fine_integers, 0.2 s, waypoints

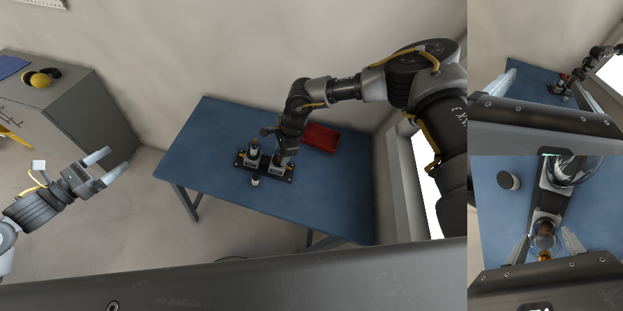R 536 -233 110, 0 0 -100, 100 7 0, 63. L 459 304 283, 71 -70 -7, -67 -70 24, 110. Camera 121 -6 755, 55 -5 -83, -9 -100 0
53561,-23276,10997,21392,22982,-7,6349,45908,30371,28273,18428,-4987,15521,11000

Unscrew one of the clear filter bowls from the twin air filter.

53566,-23369,10984,26757,16431,-17,6349,45921,30336,28278,18430,-4983,15526,11000
